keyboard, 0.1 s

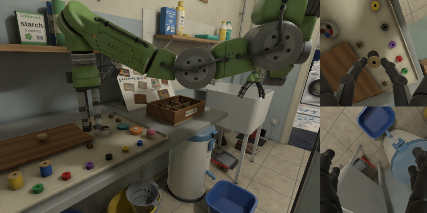R 616 269 1158, 0 100 0, -100 0 -8, 126, tips 18 -74 147, 18 74 147, -18 74 147, -18 -74 147. L -188 199 495, 7 100 2, 30 0 -95, 126, tips 18 103 128, 18 -105 127, -18 -19 155, -18 21 155. Base. Camera 331, 1 31 95, 100 -5 0

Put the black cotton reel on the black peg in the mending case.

L> d13 w20
